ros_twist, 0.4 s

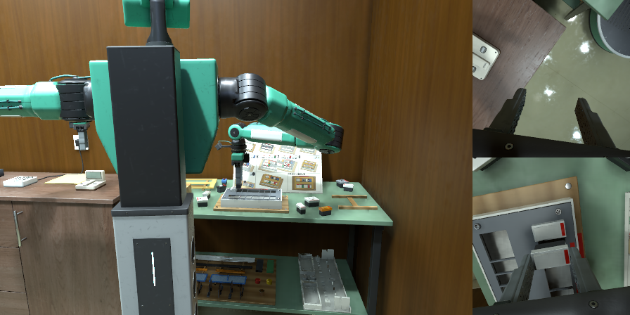R 443 -230 96, -1 0 -100, 99 -17 -1, 44. L 440 413 257, -1 0 -100, -96 -27 0, 62. Base. Camera -892 -184 459, 98 -3 -20, -3 -100 -2

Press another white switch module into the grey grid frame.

right_twist: {linear: {x: 0.002, y: -0.003, z: -0.013}, angular: {x: 0.00, y: 0.00, z: 0.00}}
right_gripper: {position: 0.028}
left_twist: {linear: {x: 0.000, y: 0.000, z: 0.000}, angular: {x: 0.00, y: 0.00, z: 0.00}}
left_gripper: {position: 0.062}
cmd_vel: {linear: {x: 0.000, y: 0.000}, angular: {z: 0.000}}
